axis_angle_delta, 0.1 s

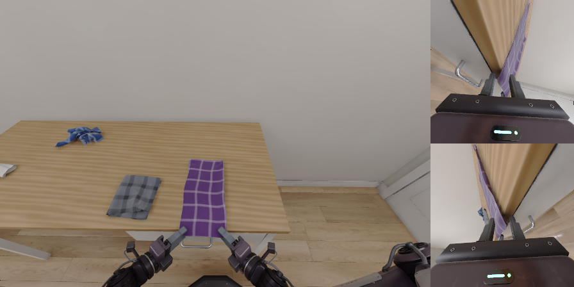R 314 -29 826, 72 60 -35, -27 -22 -94, 33. L 316 121 825, 71 -61 -34, 26 -22 94, 31. Base. Head 0 45. Camera 134 0 1478, 71 0 -71, 0 -100 0

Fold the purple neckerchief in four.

right position: 0.0 0.0 0.0; gripper: 2.8
left position: 0.0 -0.1 0.0; rotation: 0.44 0.83 -0.33 0.1; gripper: 2.6
base: 0.0 0.0 0.0
head: 0.1 0.0
